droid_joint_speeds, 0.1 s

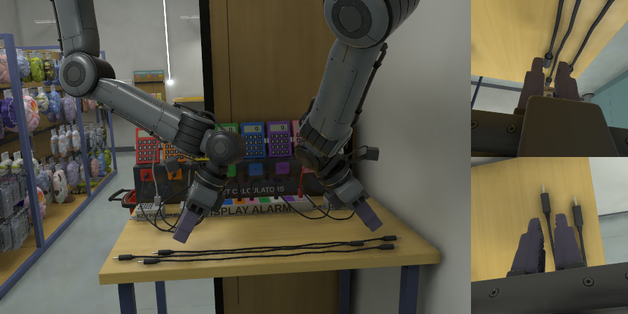R joints 28 40 -87 81 4 -62 -64, 432 -303 850, 48 -36 -80, -59 -80 0, 16. L joints -6 -9 -55 66 -4 -98 25, 101 -55 848, -39 30 -87, -60 -80 -1, 16. Torso joints 668. Base. Camera -306 -734 1185, 62 75 -22, 76 -65 -4

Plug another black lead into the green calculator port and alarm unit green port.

[0.13, -0.17, -0.31, -0.33, 0.35, 0.05, -0.05, 0.83, -0.20, 0.10, 0.31, 0.18, -0.14, 0.12, -0.24, 0.83, -0.002, 0.000, 0.000, 0.00]
